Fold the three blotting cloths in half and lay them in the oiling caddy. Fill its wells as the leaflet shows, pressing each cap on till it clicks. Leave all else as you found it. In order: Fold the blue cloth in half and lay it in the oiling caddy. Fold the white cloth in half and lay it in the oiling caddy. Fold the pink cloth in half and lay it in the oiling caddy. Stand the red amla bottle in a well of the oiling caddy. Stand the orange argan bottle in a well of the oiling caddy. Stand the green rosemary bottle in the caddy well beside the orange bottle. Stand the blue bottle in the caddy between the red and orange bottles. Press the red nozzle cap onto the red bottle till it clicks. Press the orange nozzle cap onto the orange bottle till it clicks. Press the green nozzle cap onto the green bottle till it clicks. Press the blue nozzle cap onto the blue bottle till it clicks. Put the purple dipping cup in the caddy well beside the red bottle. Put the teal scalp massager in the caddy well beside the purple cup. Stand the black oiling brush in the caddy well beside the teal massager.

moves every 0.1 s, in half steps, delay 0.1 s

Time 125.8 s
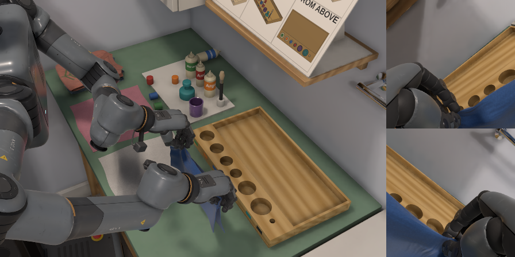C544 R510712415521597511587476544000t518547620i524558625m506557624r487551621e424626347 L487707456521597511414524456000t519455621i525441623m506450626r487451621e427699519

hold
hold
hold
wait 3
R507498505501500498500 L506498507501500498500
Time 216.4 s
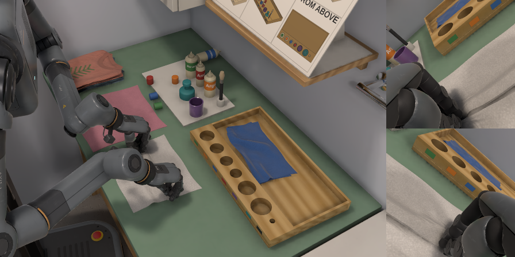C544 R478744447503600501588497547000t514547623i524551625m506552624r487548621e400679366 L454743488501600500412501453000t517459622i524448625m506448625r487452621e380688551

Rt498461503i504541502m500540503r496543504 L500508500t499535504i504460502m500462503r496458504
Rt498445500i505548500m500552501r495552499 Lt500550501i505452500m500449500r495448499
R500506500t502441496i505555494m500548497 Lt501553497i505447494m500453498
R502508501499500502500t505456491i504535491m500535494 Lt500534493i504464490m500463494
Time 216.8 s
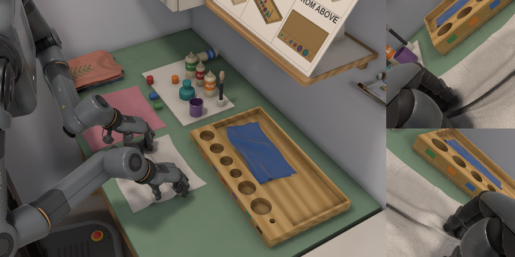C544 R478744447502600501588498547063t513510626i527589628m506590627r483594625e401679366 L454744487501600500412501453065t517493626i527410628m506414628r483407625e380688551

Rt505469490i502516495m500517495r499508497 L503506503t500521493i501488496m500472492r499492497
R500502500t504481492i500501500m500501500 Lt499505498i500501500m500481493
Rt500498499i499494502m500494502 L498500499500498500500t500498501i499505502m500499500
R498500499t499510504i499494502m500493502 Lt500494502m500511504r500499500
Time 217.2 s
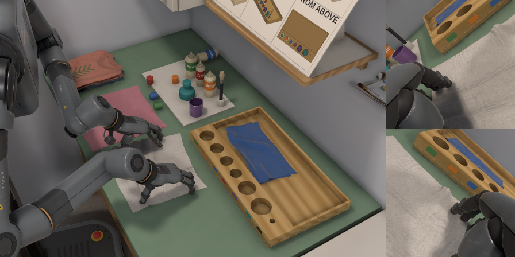C544 R478745447501600500588499547096t519474616i530611622m506613623r482607621e401679367 L454745488501600500412501453096t517518620i529393623m506379619r482394621e380689551

Rt498512505m500496501 Lm500513505
Rm500497501 L502502501t500498501
Rt499505502m500497501
R498502499t499503501m500497501 Lm500502500
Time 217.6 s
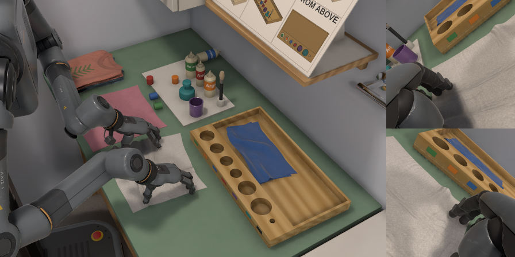C544 R478745447501600501588499547096t518484621i529606623m506609624r482607621e401679367 L454745488501600501412501452096t517514621i529396624m506391624r482393621e380689550

Rt499503501 Lm500502500
Rm500496501 Lm500503500
L499502502m500503501
Rt500502501
Rm500495501 Lt499499500
hold
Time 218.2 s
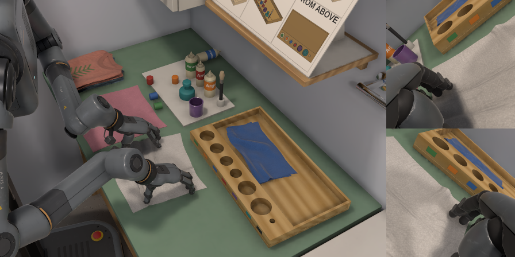C544 R478745447501600501588498547096t517487622i529606623m506608624r482607621e401679367 L454745488501600500412501452096t517513622i529396624m506392624r482393621e380689550

hold
hold
R498504499t500502500m500495501
hold
Lm500503501
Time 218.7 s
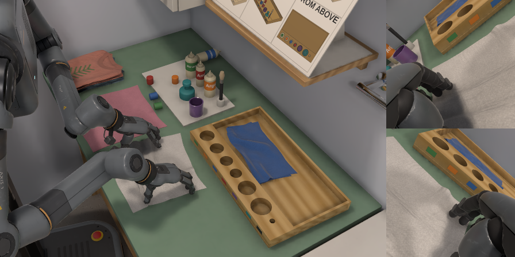C544 R478745447502600501588498547096t517487622i529606623m506608624r482607621e401679367 L454745488501600501412501452096t517513622i529395624m506392624r482393621e380689550

Lt500499500
Rt500502501
Rt500502501
Rt500503501 Lt500499500
Rm500495501
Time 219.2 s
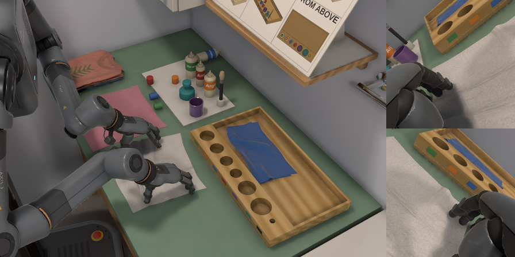C544 R478745447502600501588498547096t517488622i529606623m506608624r482607621e401679367 L454745488501600501412502452096t517512622i529395624m506393625r482393621e380689550

R497504501 Lt500500501
Lt500501500
Rt501503501m500495501
R498504499
Lt500502499
Rt501504500
Lt501501499m500503500
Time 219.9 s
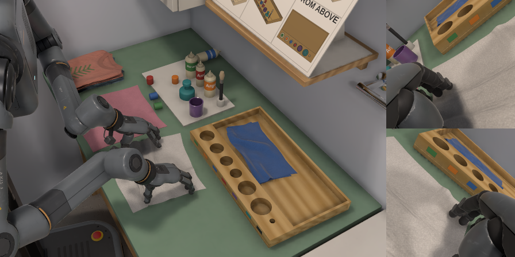C544 R478745447502600501588498547096t517489622i529606623m506607625r482607621e400679367 L454745488501600501412502452096t517512622i529395624m506393625r482393621e380689550

Lt500500501
Rt501502500
Rt501502501m500495501 L499502502
Lm500503501
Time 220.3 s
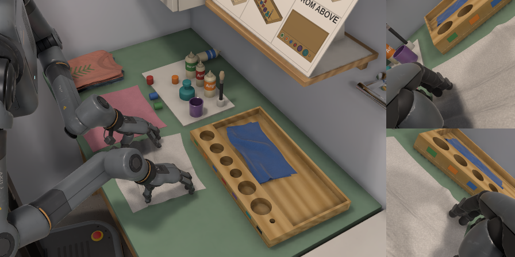C544 R478745447502600501588498547096t517491622i529606623m506607625r482607621e400679367 L454745488501600501412502452096t517513622i529395624m506393624r482393621e380689550

hold
Rt501501500m500495501
hold
Rt501500500
Rt501501500 Lm500502501
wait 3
Lm500502500
Lt499501499
hold
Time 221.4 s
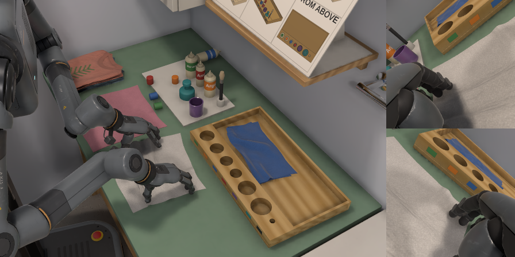C544 R478745447502600501588498547096t518491622i529606623m506607625r482607621e400679367 L454745488501600501412502452096t517513622i529395624m506393625r482393621e380689551

hold
Rm500496501
Lt500500501
Lm500501501
Lt501499501
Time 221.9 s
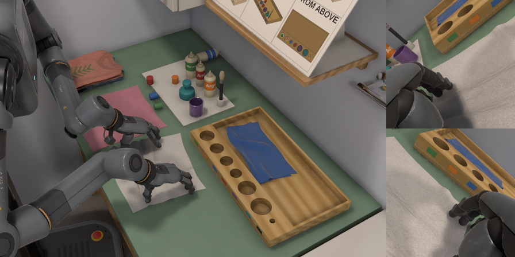C544 R478745447502600501588498547096t518491622i529606623m506607625r482607621e400679367 L454745488501600501412502452096t516514621i529395624m506393624r482393621e380689551

hold
Lm500501500
hold
Rt500502501
Rm500496500
hold
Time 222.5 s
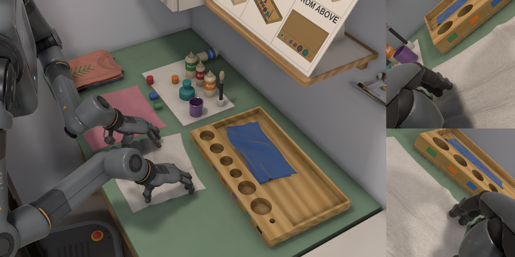C544 R478745447502600501588498547096t518491622i529606623m506607625r482607621e400679367 L454745488501600501412501452096t517513622i529395624m506393625r482393621e380689551

Rt500501500
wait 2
R498500499
R498494499
R500490500501500498500m500498501 Lt501500500
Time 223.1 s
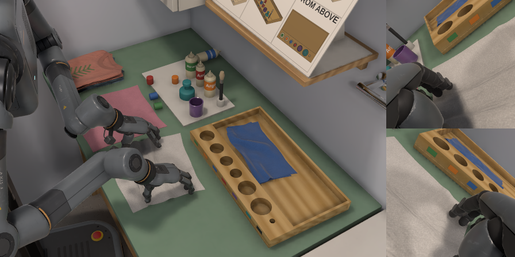C544 R477745447501600500588499547096t518492622i529606623m506605624r482607621e400679366 L454745488501600501412501452096t517513622i529395624m506393625r482393621e380689551

R500486500502500496500t500497500m500501500
R492486499503500497500t499495500m500503500
R480490496503500497500 Lt501500500
R473494493502500496500m500502500
